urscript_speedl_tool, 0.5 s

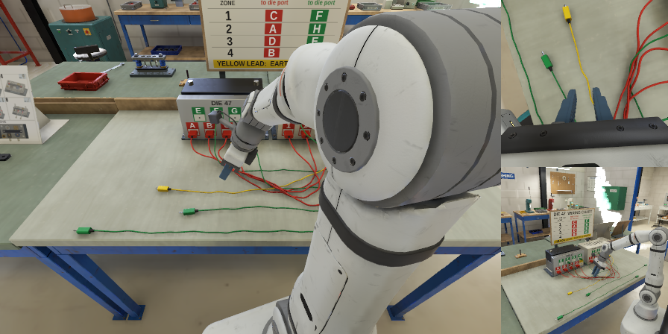R -69 444 464, -41 91 11, 26 0 97, 25. Base. Camera 550, 0 68 74, 100 0 0

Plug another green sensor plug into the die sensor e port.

speedl(in_tool([0.089, -0.136, 0.093, 0.27, 0.00, -0.57]), a=5)
rq_move(190)
set_base([0.000, 0.000, 0.000])
